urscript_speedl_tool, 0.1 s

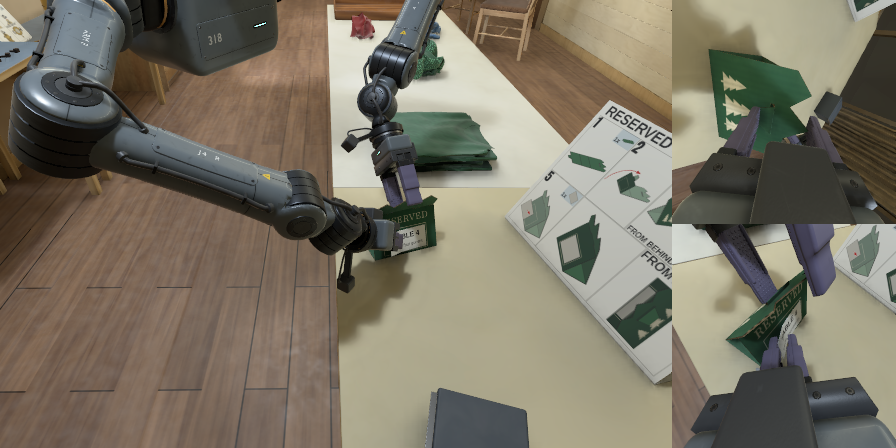R 118 533 613, 55 62 56, 83 -34 -44, 13. L 143 479 663, 26 67 -70, 23 -74 -63, 67. Base. Camera 580, 1 63 78, 100 -2 0

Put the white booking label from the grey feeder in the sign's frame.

speedl(in_tool([0.009, -0.007, -0.013, 0.00, 0.00, 0.00]), a=5) # right
rq_move(220) # right
speedl(in_tool([0.000, 0.000, 0.000, 0.00, 0.00, 0.00]), a=5) # left
rq_move(76) # left
set_base([0.000, 0.000, 0.00])
